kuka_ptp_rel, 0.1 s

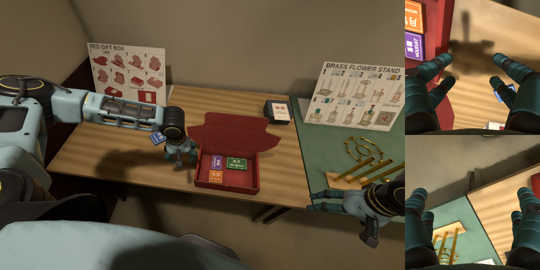R joints 103 82 -123 132 78 -74 -27, 338 -292 961, 0 1 -100, 20 98 1, 112, tips 19 -66 131, 19 66 131, -19 66 131, -19 -66 131. L joints 78 57 -108 118 66 -68 4, 393 209 888, 6 1 -100, -45 89 -2, 50, tips 19 33 131, 19 -33 131, -19 -33 131, -19 33 131. Torso joints 783. Base. Head 20 54. Camera 121 25 1473, 55 20 -81, 34 -94 0

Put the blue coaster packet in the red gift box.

L: PTP_REL {A1 0.06, A2 2.14, A3 0.29, A4 -2.55, A5 1.91, A6 0.87, A7 -2.22}
L: GRIP(50.3)
